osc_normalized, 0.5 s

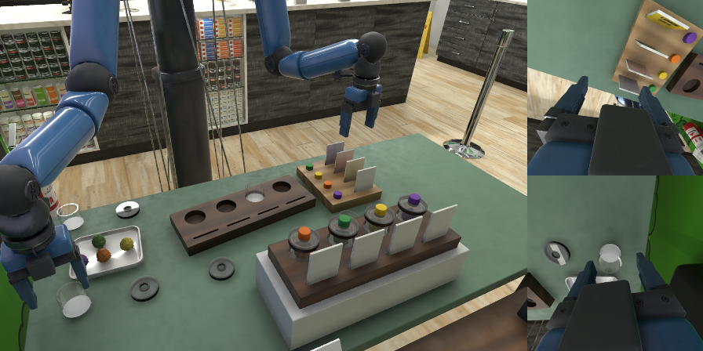R 515 -519 934, 0 0 -100, -6 -100 0, 74. L 455 296 1012, 0 0 -100, 0 -100 0, 94. Base. Camera 1057 -446 1466, -68 47 -56, 56 83 1

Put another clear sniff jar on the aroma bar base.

[-0.029, 0.080, -0.099, 0.000, 0.000, 0.000, -0.58, 0.000, 0.000, 0.000, 0.000, 0.000, 0.000, -1.00, 0.000, 0.000, 0.000]
